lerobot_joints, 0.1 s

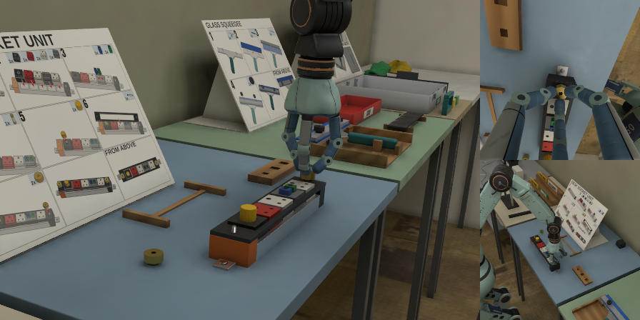R joints 28 20 115 7 37 167, 360 -206 868, 0 -1 -100, -94 35 0, 14, tips 0 -15 146, 14 9 146, -12 7 146. Torso joints 220. Base. Camera 28 750 1145, 42 -87 -26, -89 -45 6
{"j1.pos": 28.2, "j2.pos": 19.6, "j3.pos": 115.2, "j4.pos": 7.0, "j5.pos": 36.7, "j6.pos": 167.1, "grip.pos": 10, "thumb_x.pos": 0.0, "thumb_y.pos": -15.0, "thumb_z.pos": 146.5, "index_x.pos": 13.7, "index_y.pos": 8.6, "index_z.pos": 146.5, "middle_x.pos": -12.5, "middle_y.pos": 6.7, "middle_z.pos": 146.1, "t1.pos": 219.7, "forward.pos": 0.0, "left.pos": 0.0, "turn_left.pos": 0.0}

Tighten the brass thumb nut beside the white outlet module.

{"j1.pos": 28.3, "j2.pos": 19.5, "j3.pos": 115.3, "j4.pos": 7.2, "j5.pos": 36.6, "j6.pos": 166.3, "grip.pos": 12, "thumb_x.pos": 0.0, "thumb_y.pos": -14.9, "thumb_z.pos": 146.5, "index_x.pos": 17.3, "index_y.pos": 14.4, "index_z.pos": 148.7, "middle_x.pos": -10.7, "middle_y.pos": 5.7, "middle_z.pos": 145.2, "t1.pos": 219.5, "forward.pos": 0.0, "left.pos": 0.0, "turn_left.pos": 0.0}
